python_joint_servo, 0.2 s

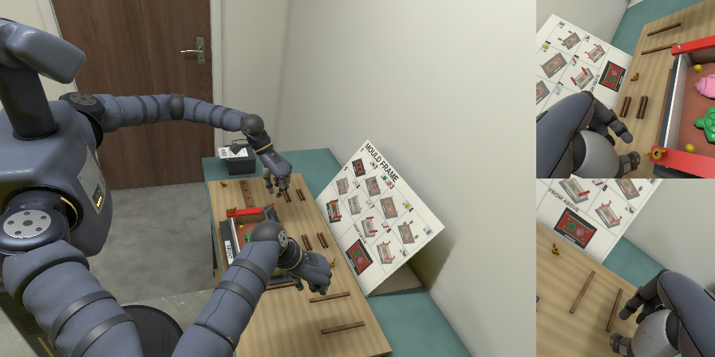R joints 78 57 -81 110 51 -71 62, 579 -249 170, 3 0 -100, 100 -7 3, 9, tips 15 30 124, 15 63 126, 6 44 75, -10 40 66, -22 39 60. L joints 69 41 -69 94 77 -57 -2, 595 108 154, 3 -5 -100, -63 78 -6, 3, tips 15 -34 124, 16 -61 126, 6 -43 74, -10 -40 66, -21 -39 59. Torso joints 709. Base. Camera 328 -667 847, 23 75 -62, 97 -24 7
right.servo_j([1.368, 0.996, -1.413, 1.922, 0.882, -1.234, 1.079])
right.gripper.move(0.009)
right.move_thumb(0.015, 0.030, 0.124)
right.move_index(0.015, 0.063, 0.126)
right.move_middle(0.006, 0.044, 0.075)
right.move_ring(-0.010, 0.040, 0.066)
right.move_little(-0.022, 0.039, 0.060)
left.servo_j([1.212, 0.717, -1.213, 1.639, 1.337, -0.997, -0.039])
left.gripper.move(0.003)
left.move_thumb(0.015, -0.034, 0.124)
left.move_index(0.016, -0.061, 0.126)
left.move_middle(0.006, -0.043, 0.074)
left.move_ring(-0.010, -0.040, 0.066)
left.move_little(-0.021, -0.039, 0.059)
torso.move(0.709)
base.move(0.000, 0.000, 0.000)

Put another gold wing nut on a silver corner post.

right.servo_j([1.388, 0.804, -1.457, 1.791, 0.771, -1.343, 1.281])
right.move_index(0.015, 0.064, 0.126)
right.move_little(-0.021, 0.039, 0.060)
left.servo_j([1.241, 0.776, -1.193, 1.707, 1.326, -1.046, 0.050])
left.gripper.move(0.004)
left.move_middle(0.006, -0.043, 0.073)
